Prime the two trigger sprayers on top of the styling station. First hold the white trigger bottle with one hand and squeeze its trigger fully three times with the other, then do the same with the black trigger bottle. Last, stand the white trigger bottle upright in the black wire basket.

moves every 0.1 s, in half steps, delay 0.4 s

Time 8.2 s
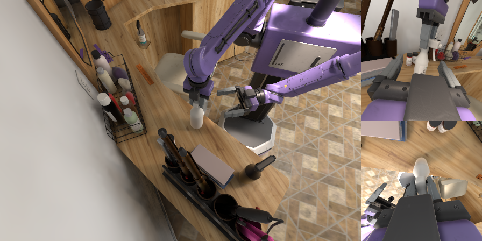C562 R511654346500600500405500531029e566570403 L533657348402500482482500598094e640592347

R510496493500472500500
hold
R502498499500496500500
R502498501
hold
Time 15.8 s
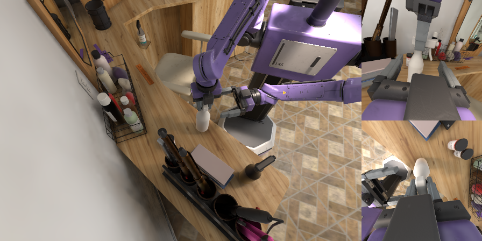C562 R515655342500600500401500483029e562570405 L531657348402500481481500598094e648609329

R502510501
hold
hold
hold
R500500500500500500540
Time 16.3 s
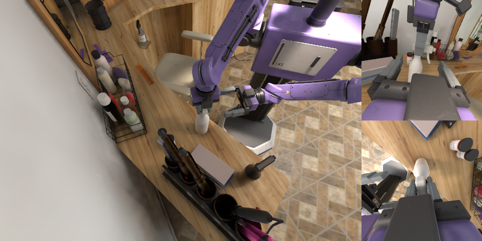C562 R515661342500600500401500483029e562570403 L533657348402500481481500598094e648608329

R500500500500500500540
R500500500500500500540
R500500500500500500526
hold
hold
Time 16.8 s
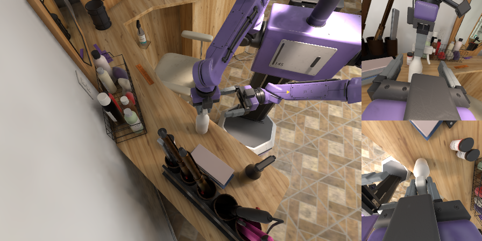C562 R515661342500600500401500483053e562571403 L533657348402500481481500598094e648608329

hold
Re467496520
R502500501e435492538
Re411494552
Re404502552
Re400512551
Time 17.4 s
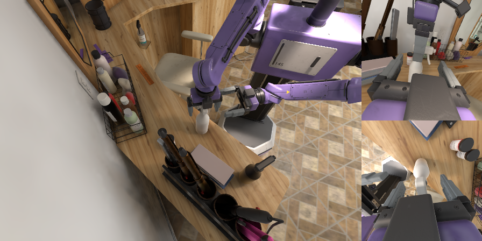C562 R515661342500600500401500483094e561570403 L533657348402500481481500598094e648608329

Re400522546
R501500498e400530544
Re390542544
R500500500500500500500e381554545
Re399558534
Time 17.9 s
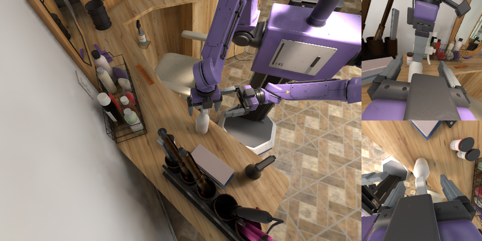C562 R515661343500600500401500483094e542571414 L533657348402500481481500598094e648608329

Re407566528
Re413572521
Re418578516
R501500498e424582510
Re434584504
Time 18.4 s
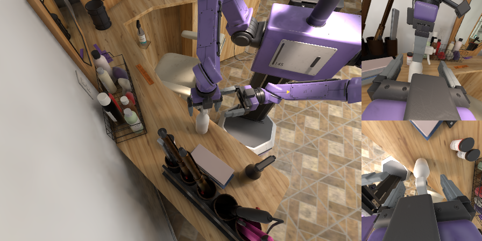C562 R515661343500600500401500483094e519582423 L533657349402500481481500598094e648608329

Re444582501
Re453578497
R501484498e468558495 L507498490500492500500
R503462497e487524494 L517500476500482500500
R507430491e509484490 L532500455499466502500
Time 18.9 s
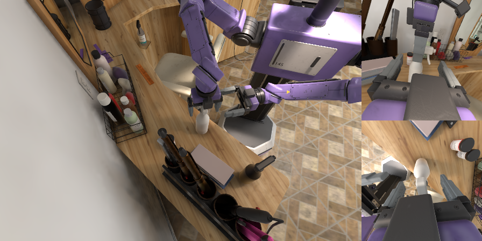C562 R515661342500600500402500483094e503600425 L533657348402500481481500598094e648608329

R515404485500502500500e525456484 L545498438499450502500
R531404465497518503500e538440469 L555500424500438500500
R551424438493536504500e550434450 L561500416500432500500
R568456413488554505500e559436432 L566502415500430500500
R576482399486564506500e567444424 L568502413500430500500
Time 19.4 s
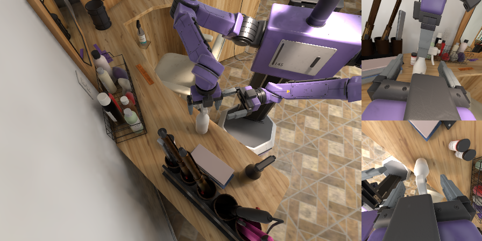C562 R516653341500600500401500483094e501603423 L536657343405500468468500595094e647606331

R580496396484568506500e573450417 L570502416500428500500
R580500394483570508500e582458415 L569498418500428500500
R580500396483570508500e595460415 L567498424500430500500
R580502396484570506500e608468412 L566500429500434500500
R580500396482570505500e614480414 L556500441502444501500
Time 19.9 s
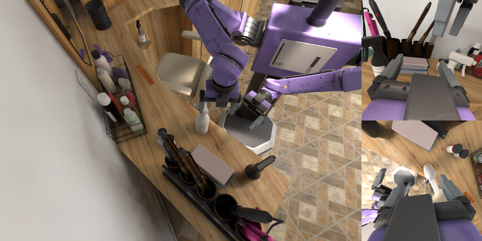C562 R528640326495600494401496517094e514590409 L549657325432500427427500568094e642601337

R580502396483570508500e617498411 L546500455502456501500
R576510401483562508500 L529500473500472500500
R569524410486552506500
R553536432489536503500
R534542454493520502500
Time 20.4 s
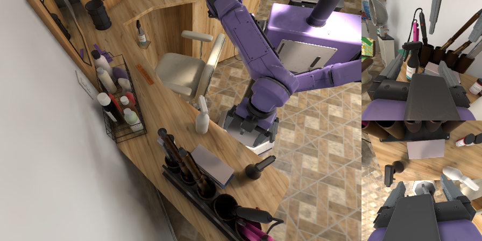C562 R546640303485598489424496565094e538584389 L563657309474500403403500526094e636601342

R517534476
R505520489
hold
hold
hold
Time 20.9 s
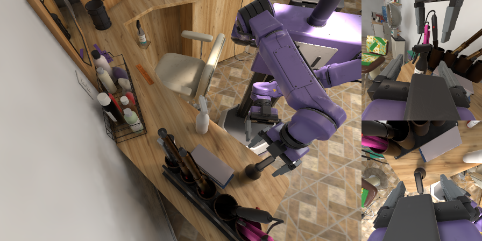C562 R558646287478597487448499586094e553590375 L566658307483500401401500517094e635602343

hold
R500500500500502500500
hold
R500504500
R500510500
R498514499
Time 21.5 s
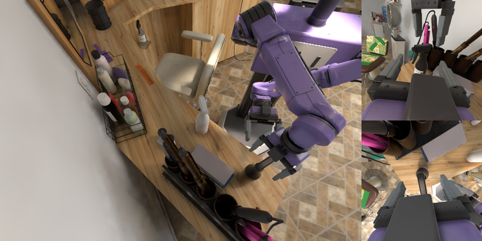C562 R559648286478597487449500586094e553591375 L566657307483500401401500517094e635602343

R498514499
R498514499
R498514499
R499514498
R499514498
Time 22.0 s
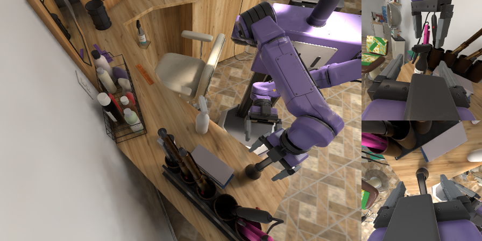C562 R558650286478597487449500586094e553591375 L566657307483500401401500517094e635602343

R499514498
R498514499
R500514500
R500512500500502500500
R500512500
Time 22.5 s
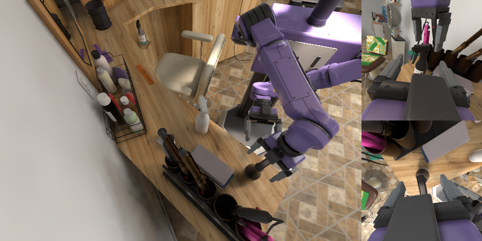C562 R558653285477597487449500586094e553592374 L566657307483500401401500517094e635602343

R498512499
R498514499
R498514499
R499514498
R499514498e492508498
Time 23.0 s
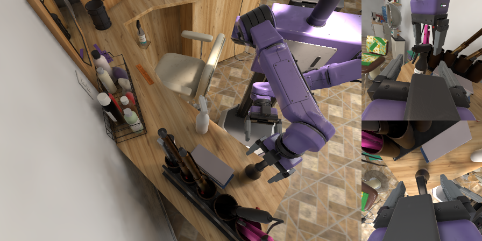C562 R558656285477597487450500587094e553592374 L566657307483500401401500517094e635602343

R501514498
R500514500
R498512499
R498510499
hold
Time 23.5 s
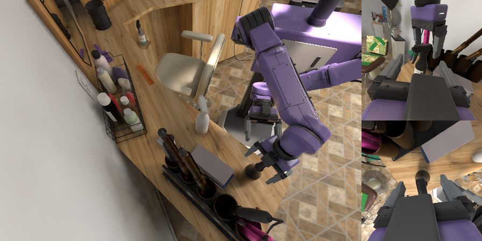C562 R557659285477597487450500587094e552594373 L566657307483500401401500517094e635602343

hold
hold
R502498501500502500460
R502498501500502500460
R500498500500500500460
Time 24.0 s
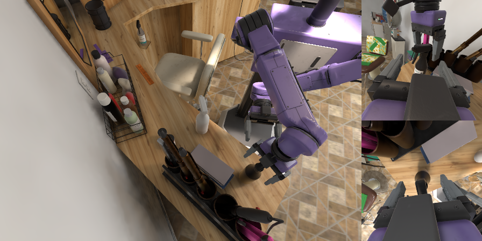C562 R557661285477597487450500587094e551594373 L566657307483500401401500517094e635602343

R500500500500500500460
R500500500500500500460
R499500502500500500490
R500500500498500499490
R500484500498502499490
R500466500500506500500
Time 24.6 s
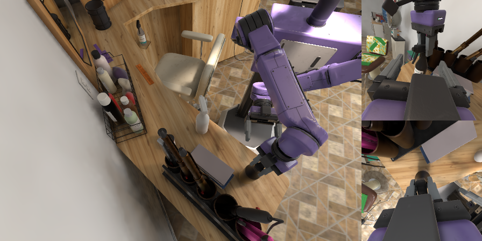C562 R557661285477597488450500587029e552594372 L566657307483500401401500517094e635602343

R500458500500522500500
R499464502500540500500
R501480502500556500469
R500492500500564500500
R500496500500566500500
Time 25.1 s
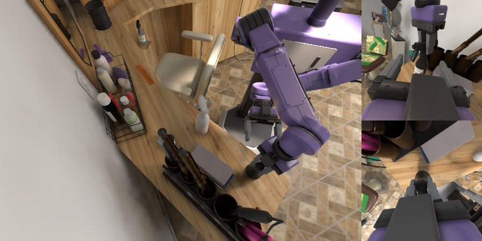C562 R557657285477597488454500589031e553593373 L566658307483500401401500517094e635602343

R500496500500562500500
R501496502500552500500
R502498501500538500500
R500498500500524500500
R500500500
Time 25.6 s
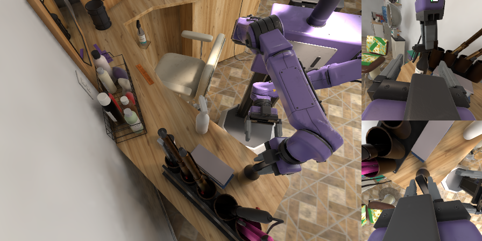C562 R557654285474597500499500600033e560598368 L566658307483500401401500517094e635602343

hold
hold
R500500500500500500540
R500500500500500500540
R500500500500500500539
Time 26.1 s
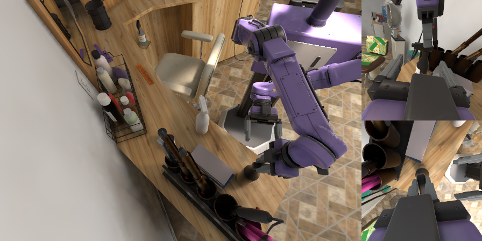C562 R557653285475597504518500598022e562602366 L566658307483500401401500517094e635602343

hold
hold
R499504502
R500508500
R500512500
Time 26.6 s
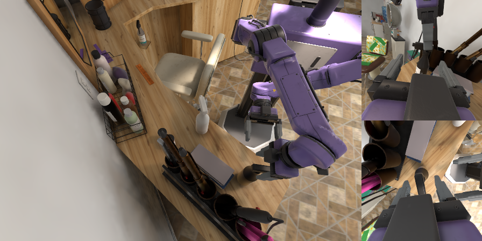C562 R557654285475597504518500598065e562602366 L566658307483500401401500517094e635602343

R500514500
R499514502e490502497
R498514501
R498514499500502500500
R498514499
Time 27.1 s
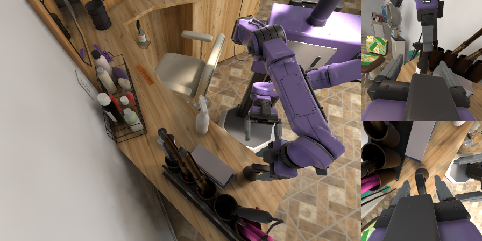C562 R557655285475597504518500598065e562602366 L566657307483500401401500517094e635602343

R500514500
R500514500
R498514499
R498512499
R498508499
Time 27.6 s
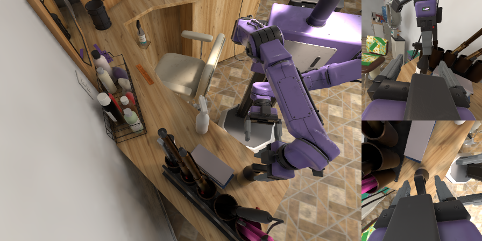C562 R557658285475597505519500598065e561603366 L566657307483500402402500517094e635602343

R500504500
hold
hold
hold
R499500502500502500460
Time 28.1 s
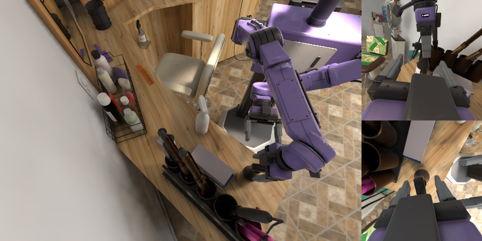C562 R557661285475597505519500598065e560603366 L566657307483500401401500517094e635602343

R500500500500502500460
R500500500500500500460
R500500500500500500467
hold
hold
R500492500
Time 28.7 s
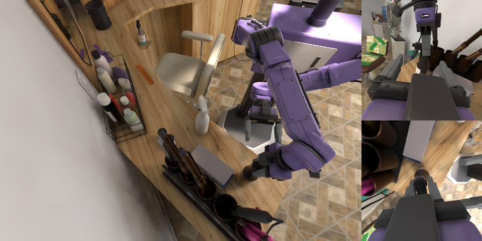C562 R557661285475597505519500598030e560603365 L566657307483500401401500517094e635602343

R500478500
R502462501500498500500
R502456501
R501462502499496502500
R499476502
hold
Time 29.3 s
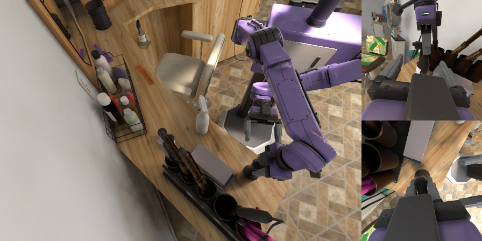C562 R556658285475597505519500598029e561603366 L566658307483500402402500517094e635602343

R500496500
hold
hold
L497498482
L491498460
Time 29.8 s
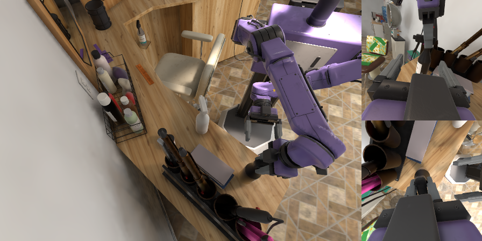C562 R556653285474597504517500598029e561602366 L566658307483500401401500517094e635602343

L483498429
L476500408500498500500
L476500402
L478500409
L482500424
L486498438
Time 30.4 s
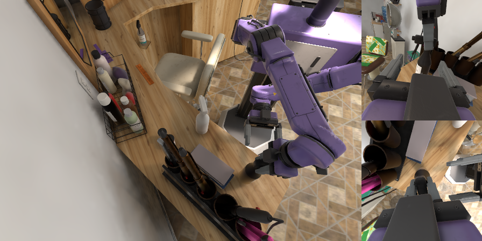C562 R557653285474597504517500598029e561602366 L564657299483500401401500517094e637605339

L489498451
L491498460
L493500475
hold
hold
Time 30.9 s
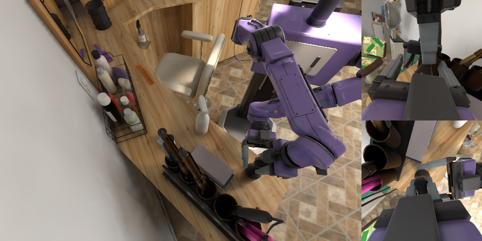C562 R557653285474597504517500598029e561602366 L559657280484500401401500516094e638612334

hold
hold
hold
hold
L501498502
hold
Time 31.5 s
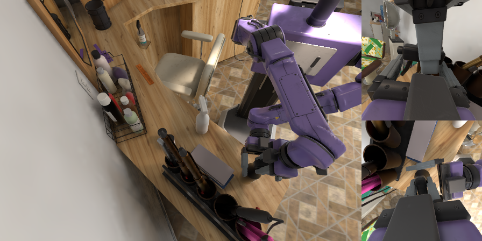C562 R557653285474597504517500598029e561602366 L558657276484500401401500516094e638613333

hold
hold
L500498500500500500460
L500498500500500500460
L499498502500500500475
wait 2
L500500500500500500492
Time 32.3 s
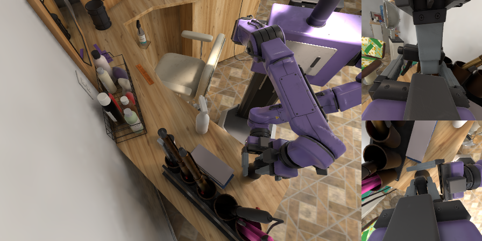C562 R556653285474596504517500598029e561602366 L558657276484500401401500516062e638613333

hold
hold
hold
L501498502500500500536
hold
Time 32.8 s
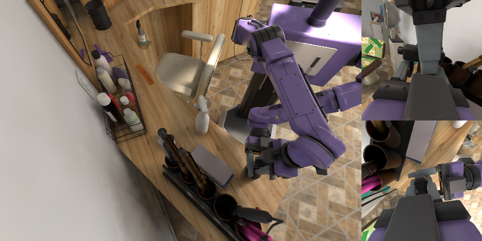C562 R556653285474597504517500598029e561602366 L558657276484500401401500516058e638613333

hold
L500500500
hold
hold
hold
L501500502500500500460
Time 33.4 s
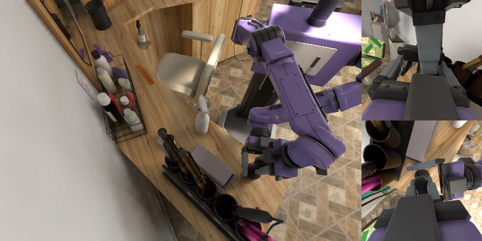C562 R557653285474597504517500598029e561602366 L558657276484500401401500516094e638613333

L501500502500500500460
L500498500500500500460
L500498500
hold
hold
L502500501500500500460
L499498502
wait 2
L500498500499500502536
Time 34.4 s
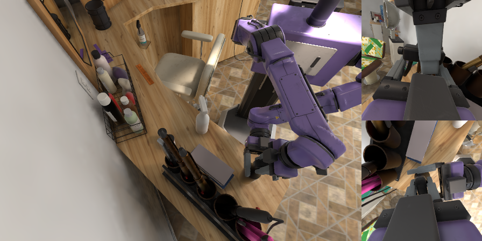C562 R556653285474597504517500598029e561602366 L558657276484500401401500516058e638613333

hold
hold
hold
L501500502
hold
hold
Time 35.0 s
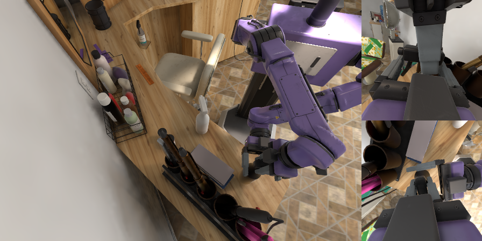C562 R557654285474597504517500598029e561602366 L558657276484500401401500516094e638613333

hold
L500500500500500500460
L500500500500500500460
L500500500500500500469
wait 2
L499498502500500500492
hold
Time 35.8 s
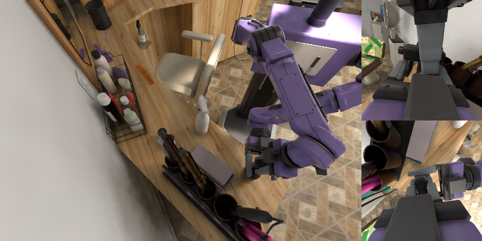C562 R556653285474597504517500598029e561602366 L558657276484500401401500516058e638613333

hold
L502498501500500500536
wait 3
L501500513e501502498
L505500533
L510500559
L515498587
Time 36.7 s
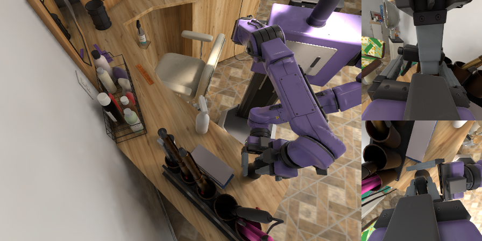C562 R557654285474597504517500598029e561602366 L558657276484500401401500516094e638613333

L516498604
L518498613
R501498502500494500500 L517500601
R502500501500482500500 L514500581
R504502501500464500500 L510502553
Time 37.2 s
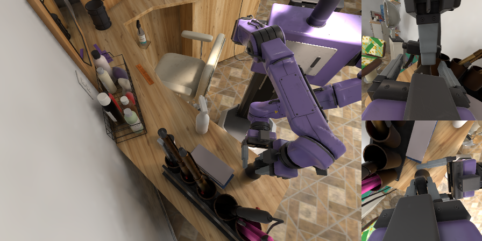C562 R557654285474597504517500598029e561602366 L560657287483500401401500517094e637608337

R504502501500448500500 L505500526
R505504504500436500500
R505504504500430500500e463468527
R505510504500432500500
R505516504502442499500
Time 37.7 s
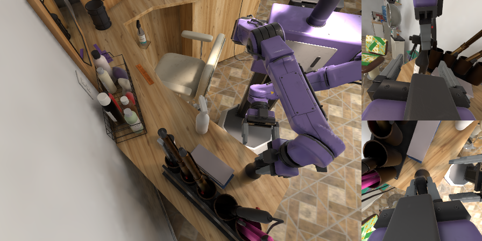C562 R557654285474597501504500600029e560598368 L563657305483500401401500517094e634603344

R505524504502458499500
R503530503502476501500
R504528501500490500500
hold
hold
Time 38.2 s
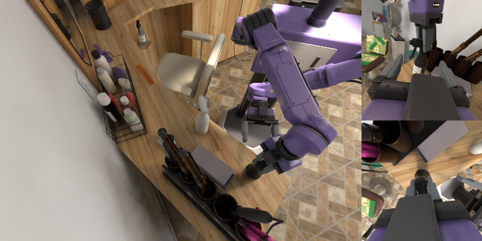C562 R558657285477597489456500590029e553593373 L563657306484500401401500516094e634603344

R499500502
hold
hold
R500502500500500500540
R500502500500500500540
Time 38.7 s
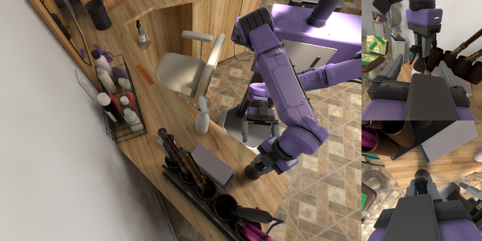C562 R558661285477597487450500586029e552593373 L563657306484500401401500516094e634603344

R500502500500500500540
R500502500500500500540
R500502500500500500540
R500500500500500500535
hold
hold
